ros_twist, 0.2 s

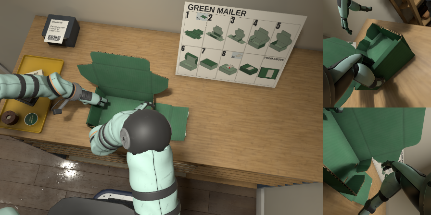R 454 -113 111, 6 -51 -86, 97 -17 16, 81, tips 12 -28 93, 18 108 91, 3 104 96. L 526 98 36, 14 1 -99, -6 100 0, 20, tips 12 -24 104, 18 -57 105, 4 -57 105. Base. Camera 214 -200 950, 34 5 -94, 14 -99 0

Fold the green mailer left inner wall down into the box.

right_twist: {linear: {x: 0.000, y: 0.000, z: 0.000}, angular: {x: 0.00, y: 0.00, z: 0.00}}
right_gripper: {position: 0.081}
right_thumb: {thumb_x: 0.000, thumb_y: 0.000, thumb_z: 0.000}
right_index: {index_x: 0.000, index_y: 0.000, index_z: 0.000}
right_middle: {middle_x: 0.002, middle_y: 0.012, middle_z: -0.008}
left_twist: {linear: {x: 0.000, y: 0.000, z: 0.000}, angular: {x: 0.00, y: 0.00, z: 0.00}}
left_gripper: {position: 0.017}
left_thumb: {thumb_x: 0.000, thumb_y: 0.000, thumb_z: 0.000}
left_index: {index_x: 0.000, index_y: 0.000, index_z: 0.000}
left_middle: {middle_x: 0.000, middle_y: 0.000, middle_z: 0.000}
cmd_vel: {linear: {x: 0.000, y: 0.000}, angular: {z: 0.00}}
